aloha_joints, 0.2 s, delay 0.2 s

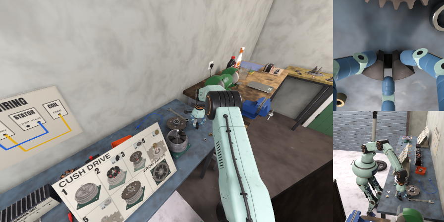R joints 31 52 63 5 58 22, 538 -332 880, 1 0 -100, 57 -82 0, 36, tips 0 -26 146, 22 13 146, -23 13 146. Torso joints 273. Base. Camera 49 170 1534, 69 -36 -63, -46 -89 0
[0.538, 0.905, 1.097, 0.088, 1.017, 0.390, 0.25, 0.000, -0.026, 0.146, 0.022, 0.013, 0.146, -0.023, 0.013, 0.146, 0.273, 0.000, 0.000, 0.000]

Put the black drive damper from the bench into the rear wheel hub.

[0.542, 0.859, 1.094, 0.087, 1.065, 0.277, 0.15, 0.000, -0.024, 0.145, 0.019, 0.012, 0.146, -0.020, 0.011, 0.146, 0.273, 0.000, 0.000, 0.000]
